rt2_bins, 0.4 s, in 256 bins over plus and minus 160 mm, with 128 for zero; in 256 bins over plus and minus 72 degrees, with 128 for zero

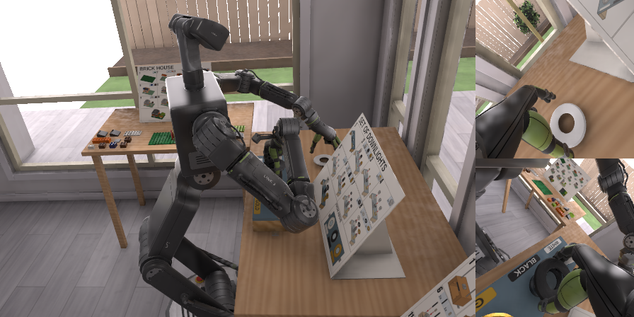R 261 -16 961, -3 -2 -100, -8 100 -2, 80, tips 15 1 125, 24 95 126, 6 95 125, -10 42 56, -22 42 51. L 533 148 869, 0 1 -100, -84 55 1, 96, tips 15 10 124, 24 -103 125, 7 -105 125, -10 -40 66, -21 -39 59. Base. Camera -52 -1200 1752, 13 84 -52, 98 -21 -8

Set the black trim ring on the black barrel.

0 128 128 125 128 128 128 32 128 116 127 128 135 127 128 136 128 128 128 128 128 128 128 128 128 128 128 128 128 0 128 128 128 128 128 128 128 128 128 128 128 128 128 128 128 128 128 128
